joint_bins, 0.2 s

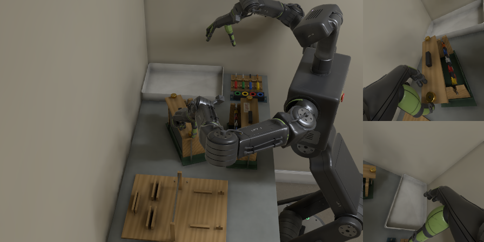R joints 87 58 -57 116 -109 96 -129, 470 -247 330, 0 0 -100, 100 1 0, 96, tips 15 -12 123, 21 106 124, 4 106 125, -13 107 122, -28 104 102. L joints 114 58 -122 124 67 -45 48, 448 179 175, 0 0 -100, -88 48 0, 47, tips 16 -12 125, 23 -75 126, 6 -75 125, -10 -40 66, -21 -39 59. Torso joints 447. Base. Camera -60 1376 1390, 30 -68 -67, -92 -40 -1

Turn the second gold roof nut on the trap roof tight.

128 128 128 128 128 128 128 255 128 128 128 128 128 128 128 128 128 128 128 128 128 128 128 126 123 129 120 132 130 125 84 128 126 128 128 128 128 128 128 128 128 128 128 128 128 128 128 128 128 128
